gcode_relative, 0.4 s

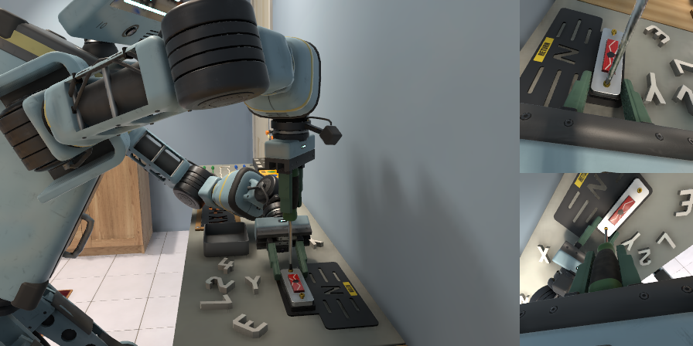R 456 -218 157, 1 1 -100, -68 -73 -2, 29. L 457 -212 20, -8 -86 -50, -99 10 -1, 42. Base. Camera 235 -927 381, 22 95 -22, 97 -23 -1

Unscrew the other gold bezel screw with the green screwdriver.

T1 G91 G1 X1.1 Y1.6 Z0.1 A-0.9 B-0.3 C42.7 S0.0
T2 G91 G1 X0.0 Y0.0 Z0.0 A0.0 B0.0 C0.0 S30.3
